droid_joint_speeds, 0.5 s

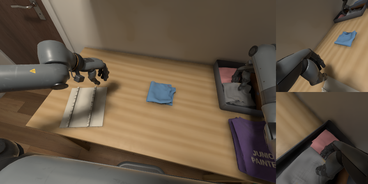R joints 37 40 -6 61 39 -86 -6, 619 -471 38, -40 -4 -92, 92 3 -40, 30, tips 17 24 123, 26 70 124, 6 70 124, -15 70 122. L joints 41 105 -59 143 59 -34 40, 465 226 146, 1 0 -100, -86 50 -1, 18, tips 17 -30 123, 25 -63 124, 6 -64 124, -14 -64 121. Torso joints 596. Base. Head 8 55. Camera 122 10 580, 57 8 -82, 14 -99 0

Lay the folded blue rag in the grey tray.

[0.02, 0.01, 0.02, 0.00, 0.01, 0.01, 0.00, 0.69, 0.000, 0.000, 0.000, 0.000, 0.000, 0.000, 0.000, 0.000, 0.000, 0.000, 0.000, 0.000, 0.00, 0.00, 0.00, 0.00, 0.00, 0.00, 0.00, 0.82, 0.000, 0.000, 0.000, 0.000, 0.000, 0.000, 0.000, 0.000, 0.000, 0.000, 0.000, 0.000, 0.000, 0.000, 0.000, 0.000, 0.00, 0.00]
